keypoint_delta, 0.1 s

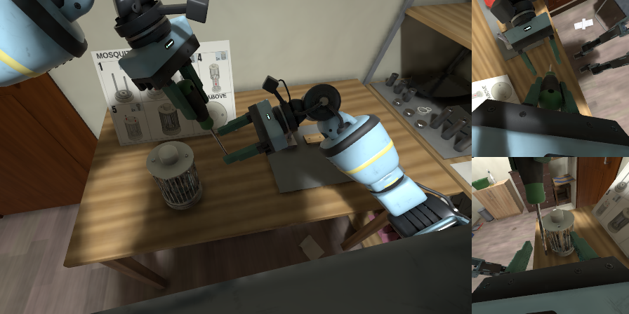R -21 358 315, -90 39 -18, -19 1 98, 75. L -72 244 308, 36 93 -5, -42 12 -90, 33. Base. Head -12 52. Camera 1338, 0 79 61, 100 0 0

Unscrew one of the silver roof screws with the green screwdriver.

R478507505498495500498494500 L501485504488503528465511468 B500500500
